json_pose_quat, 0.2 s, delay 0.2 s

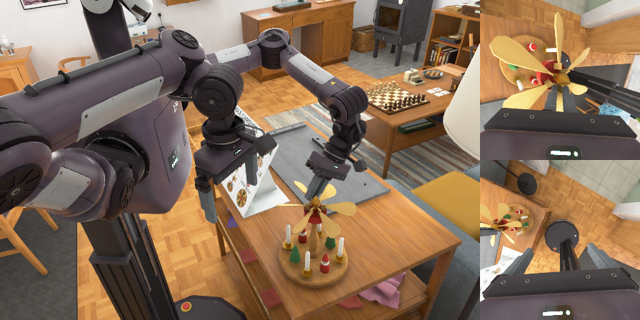R 292 -165 1242, 0 0 -100, -50 -87 0, 110. L 452 94 1020, -44 -31 -84, -75 -38 53, 11. Base. Camera 406 -627 1651, -16 81 -57, 99 13 -9
{"right": {"position": [0.292, -0.165, 1.242], "rotation": [0.001, 0.966, -0.258, 0.000], "gripper": 0.110}, "left": {"position": [0.452, 0.094, 1.020], "rotation": [0.256, 0.824, -0.493, -0.114], "gripper": 0.011}, "base": [0.000, 0.000, 0.000]}

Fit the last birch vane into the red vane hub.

{"right": {"rotation": [0.001, 0.966, -0.258, -0.001]}, "left": {"position": [0.453, 0.094, 1.013], "rotation": [0.254, 0.825, -0.491, -0.121], "gripper": 0.009}}
